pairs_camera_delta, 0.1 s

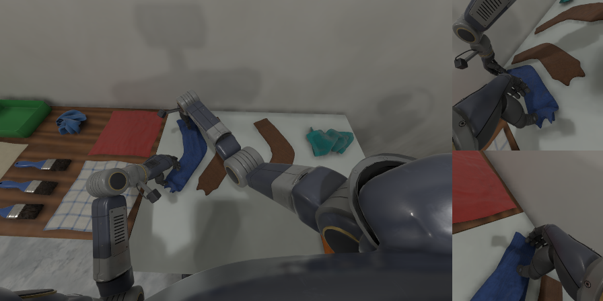R -191 -137 811, 0 54 84, -42 -76 49, 55, tips 15 12 124, 21 82 125, 4 82 125, -13 83 122, -27 85 109. L -206 93 629, 5 47 88, -49 78 -39, 50, tips 14 -15 124, 21 -79 125, 4 -79 125, -13 -80 122, -28 -81 109. Base. Head -17 57. Camera 1432, 0 -54 -84

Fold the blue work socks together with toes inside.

R: position x=+0 y=+1 z=+0 grip=+1 thumb thumb_x=+0 thumb_y=+0 thumb_z=+0 index index_x=+0 index_y=+0 index_z=+0 middle middle_x=+0 middle_y=+0 middle_z=+0 ring ring_x=+0 ring_y=+0 ring_z=+0 little little_x=+0 little_y=+0 little_z=+0 | L: position x=+4 y=+2 z=+13 rotation rx=+0.8 ry=+0.1 rz=+0.0 grip=+1 thumb thumb_x=+0 thumb_y=+0 thumb_z=+0 index index_x=+0 index_y=+0 index_z=+0 middle middle_x=+0 middle_y=+0 middle_z=+0 ring ring_x=+0 ring_y=+0 ring_z=+0 little little_x=+0 little_y=+0 little_z=+0 | base forward=+0 left=+0 turn_left=+0.0
